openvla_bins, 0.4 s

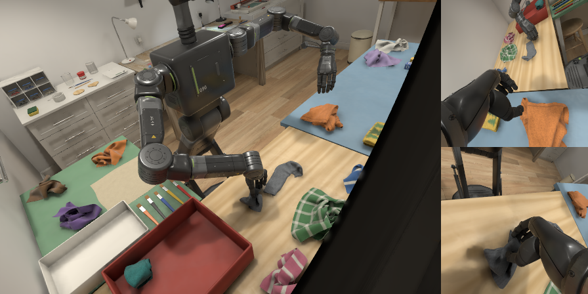R 132 174 1010, 14 87 48, 18 -50 85, 38, tips 15 22 124, 21 75 125, 4 76 125, -13 75 122, -28 76 109. L 458 -269 1158, 15 80 58, 32 -59 74, 40, tips 15 -19 124, 21 -74 125, 4 -74 125, -13 -74 122, -28 -76 110. Base. Camera 1619, -17 -75 -64

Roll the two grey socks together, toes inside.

128 131 126 126 128 128 30 128 134 127 128 122 127 128 122 127 128 122 128 128 122 128 128 128 128 128 128 128 105 128 128 128 128 128 128 128 128 128 128 128 128 128 128 128 128 128 128
